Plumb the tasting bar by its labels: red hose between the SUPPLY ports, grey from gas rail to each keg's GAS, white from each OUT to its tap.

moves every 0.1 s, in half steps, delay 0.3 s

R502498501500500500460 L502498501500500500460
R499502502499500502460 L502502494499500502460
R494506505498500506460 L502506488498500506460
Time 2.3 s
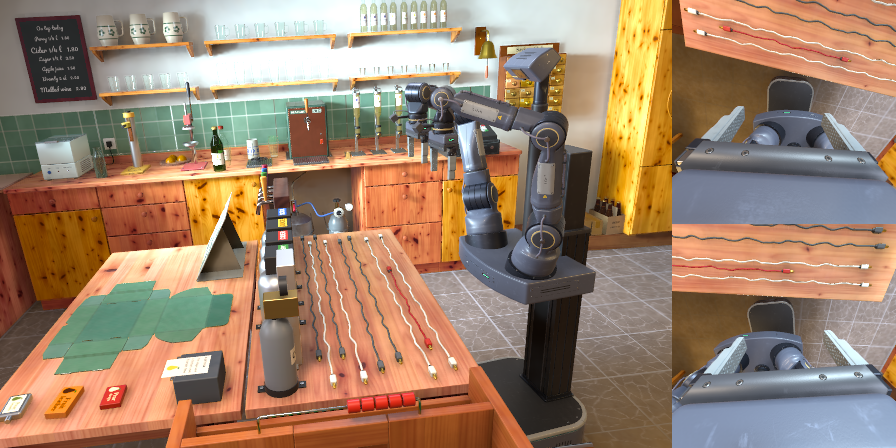C519 R566599697500600500475500597110e620564748 L576598635500600500475500597110e646563609

R488514511497500512460 L502514473497500512460
R478520518494500519460 L500522458494500519460
R468528524495500525460 L499530441495500525460
R463532527493500529460 L499534433493500529460
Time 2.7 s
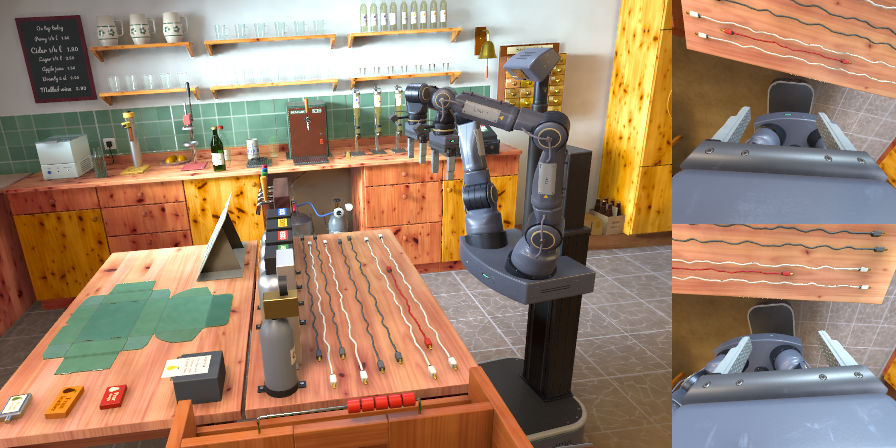C519 R565600697497600499475500597087e621564748 L576599633497600499475500597087e647563608

R460536528492500533460 L498536429490500533472
R460536530490500533462 L496536428490500533500
R460534530490500533500 L497536426492500533500
R458534529492500533500 L497536426492500533500
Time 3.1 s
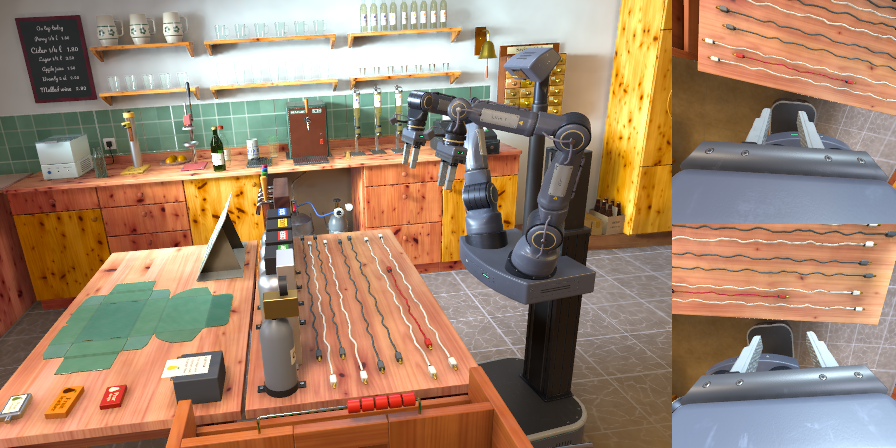C519 R557606702479598495475500597055e626565755 L575606621479598495475500597030e659564602

R462532528493500531500 L500532431491500531500
R465528525492500527500 L499528441492500527500
R473520521494500521500 L499522454494500521500
R483514514496500513500 L499514468496500513500
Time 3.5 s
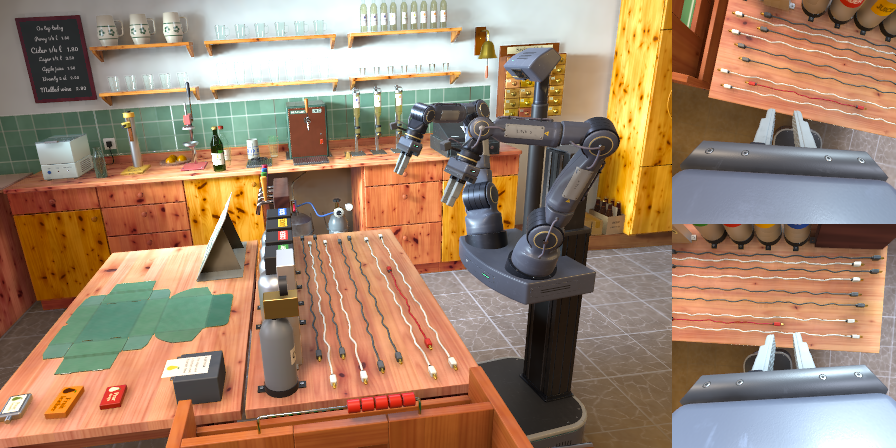C519 R548614708457589489475500597025e633569763 L574614605456589489475500597024e674567597

R494506507498500508500 L501506484
R498502501 L500502494499498502500
hold
hold
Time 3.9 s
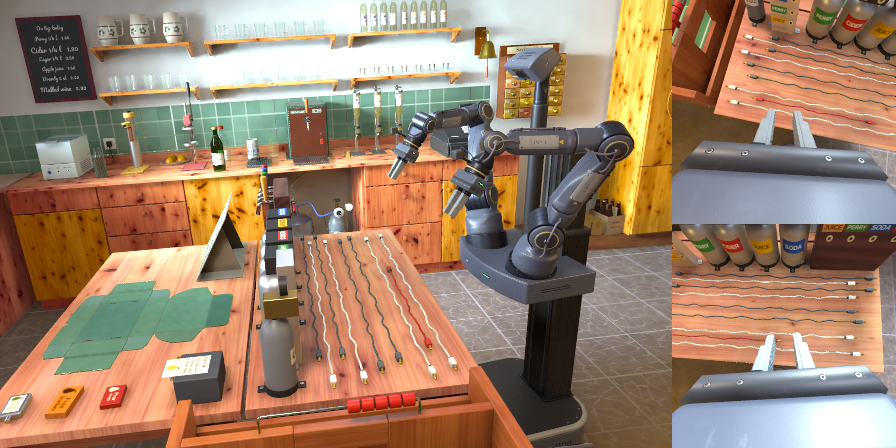C519 R543618712445582485474500597025e638571767 L574618596445582486475500597024e683570596

hold
hold
R502498501
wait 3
B505501497
B516503491
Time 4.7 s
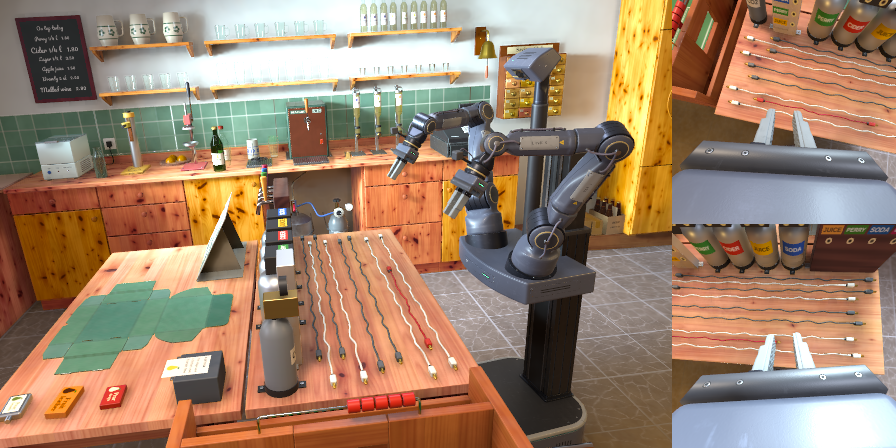C519 R543618712445582485474500597025e639571767 L573618596445582485474500597024e684570597

R498500499 B532507482
B545509475
B553510471
B554510471
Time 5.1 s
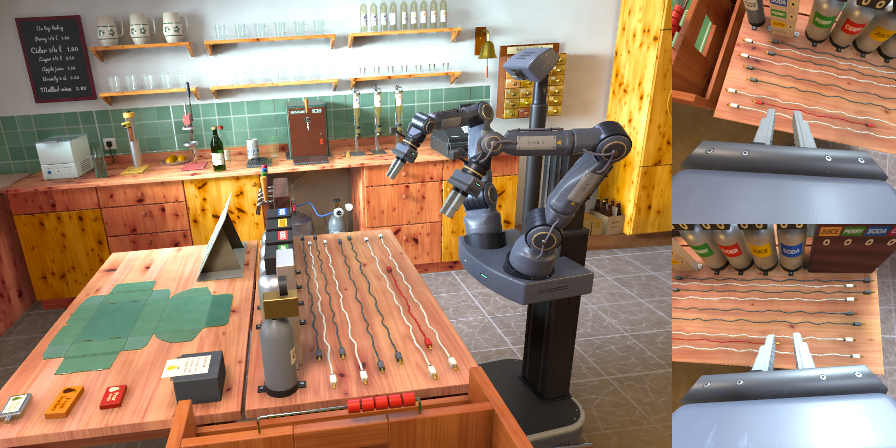C519 R541618713444582486476500597025e637571766 L569618596444582486476500597024e680570595

B550510472
B540508476
B526505485
L510496503
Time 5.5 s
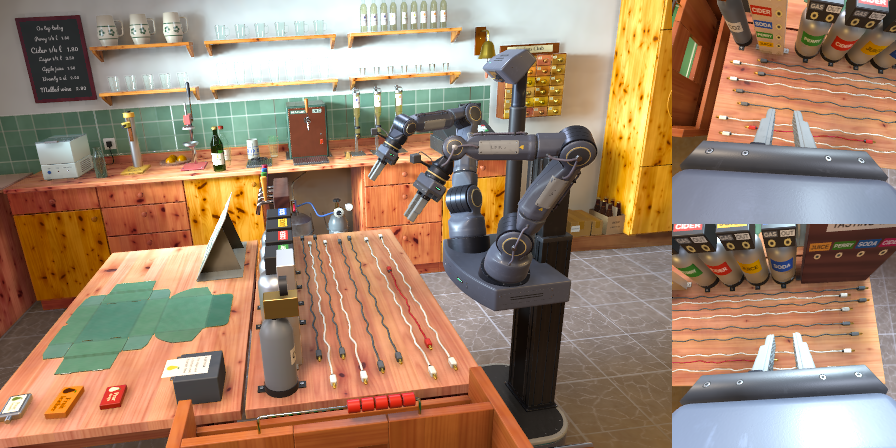C519 R522618713443582491484500599025e625571759 L541618594444582491484500599024e654570585

hold
hold
hold
hold
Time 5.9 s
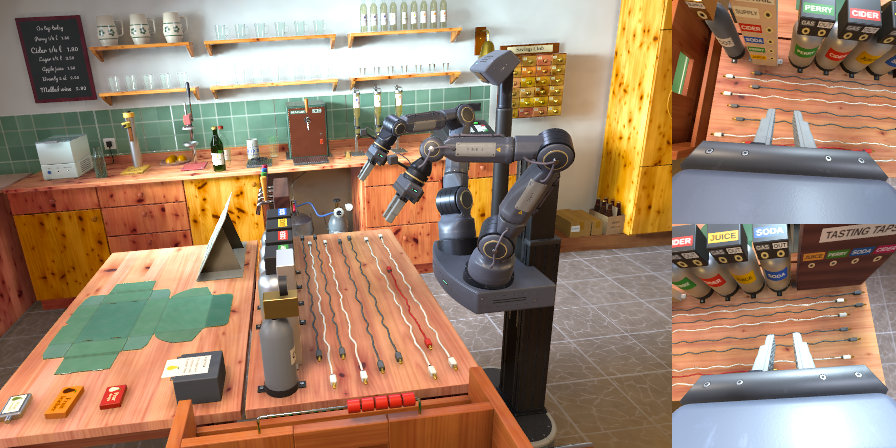C519 R515618714443582493488500599025e618571755 L529618594443582493488500599024e639571580

hold
hold
R502500501 L502500501
R502506499500504500500 L503506497500496500500
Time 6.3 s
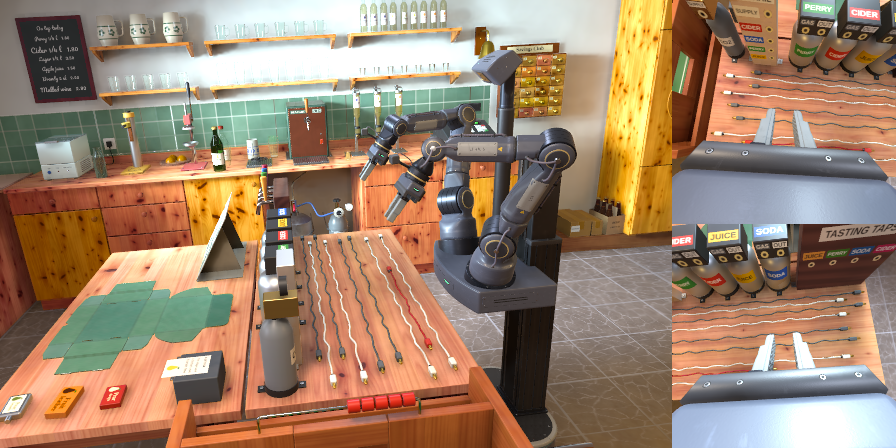C519 R515618714443582493488500599025e618571755 L530618595443582493488500599024e639571580

R506514495500510500500 L506514493500490500500
R509528492500518500500 L510528488500482500500
R514542489500524500500 L513542483500476500500
R516554488500532500500 L518554480500468500500
R517562484500536500500 L521562477500462500500
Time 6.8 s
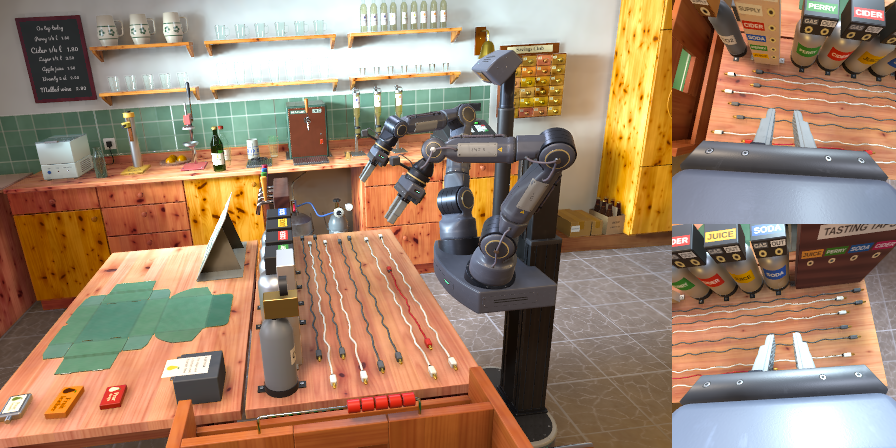C519 R516620713443582495491500600025e617571755 L530620594444582491484500599024e639570580

R517564484500538500500 L520566475500460500500
R520566483500540500500 L521566473500462500500
R522566483500540500500 L522564475500460500500
R522564483500538500500 L522562475500460500500
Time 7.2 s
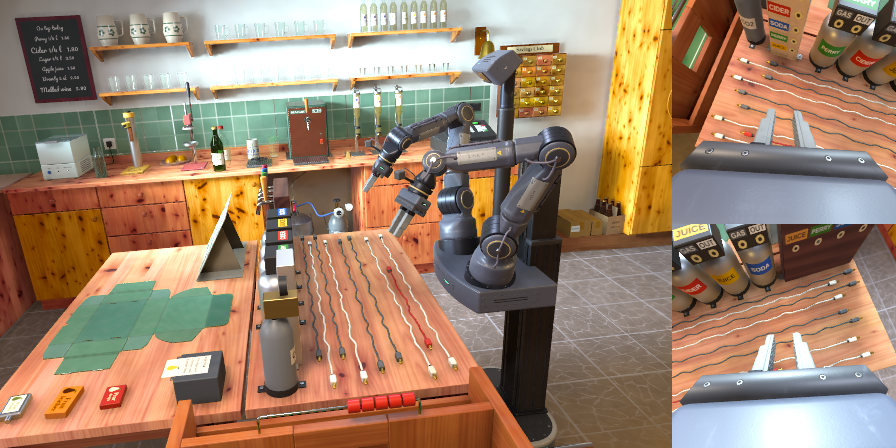C519 R519630711443582507513500599025e614569752 L533631590447582479463500593024e639570582

R520564483499538502500 L524564476500460500500
R519564485499538502500 L523564478500462500500
R522564483498540499500 L523564478500462500500
R522564483498540499500 L523564478500462500500
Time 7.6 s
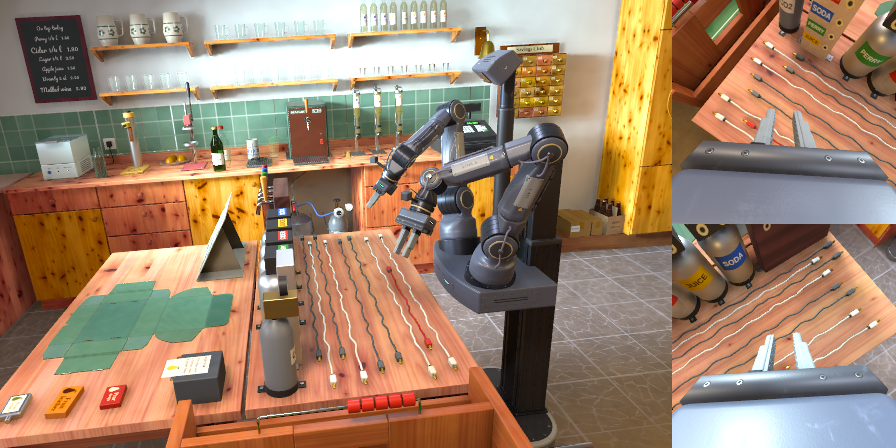C519 R523645707448582523540500592025e604565745 L538645584455582464438500579024e633567584

R522564482498538499500 L524564476500460500500
R522564483500538500500 L523562478500460500500
R524564482500538500500 L525564478500460500500
R524564482500540500500 L525564478499460502500
